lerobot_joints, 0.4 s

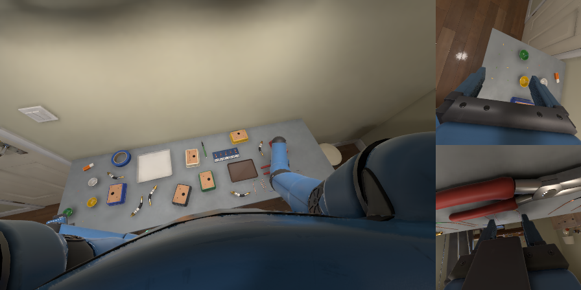R joints 30 19 49 -22 -107 -29, 299 -432 23, -71 0 -71, 1 -100 0, 56. L joints 70 -6 113 0 -72 -150, 230 629 174, 20 54 -82, 95 9 29, 94. Torso joints 801. Base. Head -11 60. Camera 95 -13 910, 49 -10 -87, -19 -98 0
{"right_j1.pos": 29.8, "right_j2.pos": 19.2, "right_j3.pos": 48.6, "right_j4.pos": -21.8, "right_j5.pos": -107.3, "right_j6.pos": -29.2, "right_grip.pos": 60, "left_j1.pos": 69.9, "left_j2.pos": -6.3, "left_j3.pos": 113.1, "left_j4.pos": -0.1, "left_j5.pos": -71.7, "left_j6.pos": -149.7, "left_grip.pos": 100, "t1.pos": 801.4, "forward.pos": 0.0, "left.pos": 0.0, "turn_left.pos": 0.0, "pan.pos": -11.0, "tilt.pos": 60.0}

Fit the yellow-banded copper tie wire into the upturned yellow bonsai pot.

{"right_j1.pos": 29.7, "right_j2.pos": 19.9, "right_j3.pos": 46.4, "right_j4.pos": -21.5, "right_j5.pos": -105.9, "right_j6.pos": -28.5, "right_grip.pos": 60, "left_j1.pos": 69.9, "left_j2.pos": -6.4, "left_j3.pos": 113.1, "left_j4.pos": -0.2, "left_j5.pos": -71.7, "left_j6.pos": -149.6, "left_grip.pos": 100, "t1.pos": 801.4, "forward.pos": 0.1, "left.pos": 0.0, "turn_left.pos": 0.0, "pan.pos": -11.0, "tilt.pos": 59.9}
